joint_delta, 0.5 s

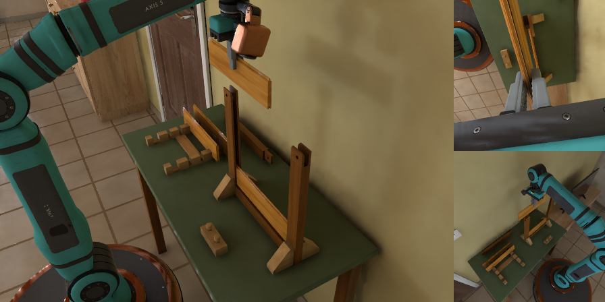R joints -22 -8 86 0 102 87, 517 183 1170, 0 1 -100, 91 42 0, 9. Base. Camera 464 -731 1585, 1 80 -60, 100 -6 -5

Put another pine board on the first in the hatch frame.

R614514516495469386491
